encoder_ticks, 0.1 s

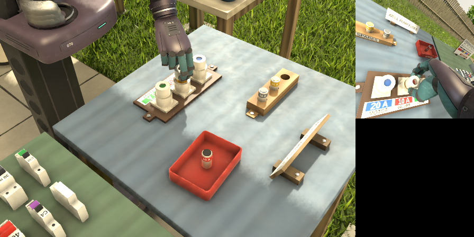R joints -71 32 -57 126 165 -13 -110, 456 72 73, 0 0 -100, 85 -53 0, 26, tips 14 26 124, 24 67 125, 6 67 125, -10 43 56, -22 41 51. Torso joints 683. Camera 937 -513 659, -46 54 -71, 79 62 -5
1242,2409,1400,3481,3924,1897,792,26,14,26,124,24,67,125,6,67,125,-10,43,56,-22,41,51,683

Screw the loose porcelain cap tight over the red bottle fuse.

1268,2472,1459,3362,3939,1614,1113,12,20,50,116,22,54,121,6,57,121,-10,43,56,-21,41,52,683
